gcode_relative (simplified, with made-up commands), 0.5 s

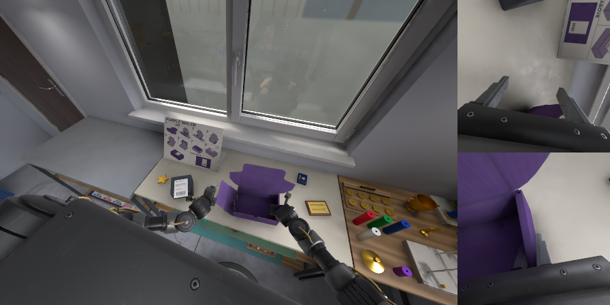R 531 -98 21, 49 7 -87, 15 -99 0, 9. L 463 261 71, 70 11 -70, 71 -8 70, 90. Base. Camera 119 29 863, 62 24 -74, 36 -93 0

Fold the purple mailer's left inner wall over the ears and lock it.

T1 G91 G1 X0.0 Y0.0 Z0.0 A0.0 B0.0 C0.0 S7.6
T2 G91 G1 X13.0 Y-82.3 Z9.5 A4.7 B1.2 C-5.2 S87.2
